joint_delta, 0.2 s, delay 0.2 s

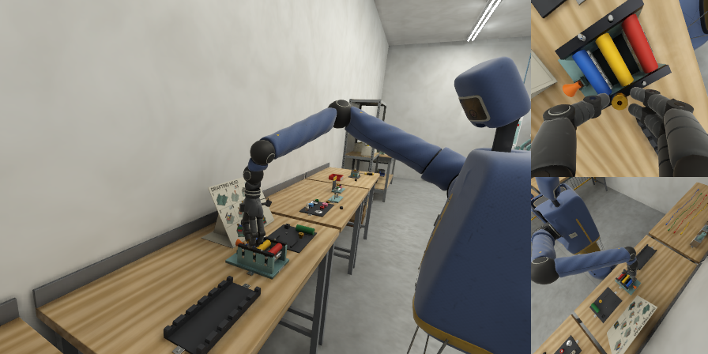R joints 116 4 -116 93 -64 24 24, 745 142 983, -1 0 -100, -91 43 0, 32, tips 0 -28 176, 15 27 178, -15 27 178. Torso joints 656. Base. Camera 124 909 1455, 58 -79 -21, -80 -60 5

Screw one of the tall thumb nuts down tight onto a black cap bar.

R549476429513591535057499t500501500i500500500m500500500 B500500500
